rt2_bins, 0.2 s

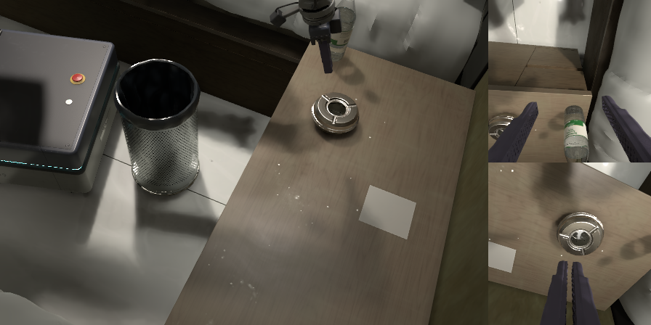R 927 -206 702, 34 0 -94, 1 100 0, 5. L 761 83 700, 32 -4 -95, 12 99 0, 80. Camera 764 -985 1452, 1 55 -83, 99 10 7

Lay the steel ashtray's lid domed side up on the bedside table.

0 144 143 129 128 125 128 231 128 128 128 128 128 128 0
